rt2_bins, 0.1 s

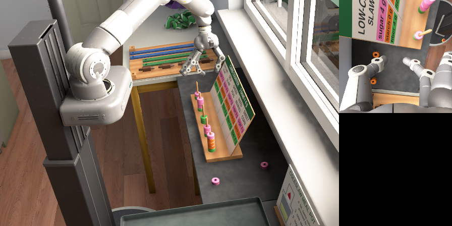R 438 510 112, 7 -28 -96, -96 -27 1, 40, tips 0 -33 176, 30 122 159, 0 31 178, -30 124 157. Camera 531 -1227 1083, -14 81 -56, 99 10 -11

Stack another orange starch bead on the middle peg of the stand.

0 136 136 120 122 126 136 188 128 128 128 128 128 128 128 128 128 128 128 128
